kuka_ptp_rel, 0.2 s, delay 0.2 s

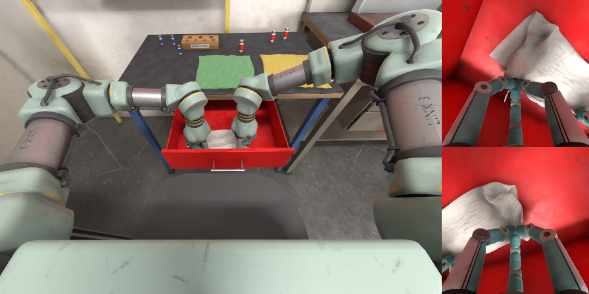R joints 105 19 -125 104 -102 69 23, 467 -95 680, 0 0 -100, -80 -60 0, 2, tips 0 -9 144, 8 5 144, -8 4 144. L joints 86 26 -98 108 -126 97 30, 448 70 679, 0 0 -100, 92 -40 0, 1, tips 0 8 144, 8 -3 143, -8 -5 144. Torso joints 162. Base. Head 0 55. Camera 98 -17 1188, 57 1 -82, 0 -100 -1

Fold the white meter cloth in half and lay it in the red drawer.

R: PTP_REL {A1 2.05, A2 0.43, A3 0.99, A4 0.05, A5 1.73, A6 1.79, A7 -1.09}
R: GRIP(0.0)
L: PTP_REL {A1 2.27, A2 0.03, A3 0.69, A4 -0.49, A5 1.97, A6 1.30, A7 -2.20}
L: GRIP(0.0)
